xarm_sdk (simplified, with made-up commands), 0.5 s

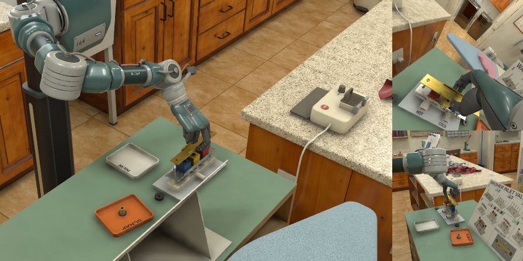R 542 -13 983, -1 1 -100, 100 0 -1, 23, tips 15 27 124, 24 65 125, 7 66 125, -10 42 56, -22 42 51. Base. Camera 1312 -1154 2045, -45 67 -59, 81 59 5
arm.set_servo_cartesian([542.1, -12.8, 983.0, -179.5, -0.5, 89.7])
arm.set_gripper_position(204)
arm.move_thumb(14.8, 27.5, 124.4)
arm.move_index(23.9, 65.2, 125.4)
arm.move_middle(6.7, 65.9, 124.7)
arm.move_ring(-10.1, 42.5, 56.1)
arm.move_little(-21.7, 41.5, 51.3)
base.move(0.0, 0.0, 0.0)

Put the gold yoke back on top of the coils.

arm.set_servo_cartesian([540.2, -13.6, 970.1, -179.9, -1.3, 88.8])
arm.set_gripper_position(72)
arm.move_thumb(16.5, 43.9, 119.8)
arm.move_index(23.1, 56.3, 123.4)
arm.move_middle(6.3, 59.3, 122.2)
arm.move_ring(-10.2, 42.7, 55.7)
arm.move_little(-21.0, 40.8, 52.1)
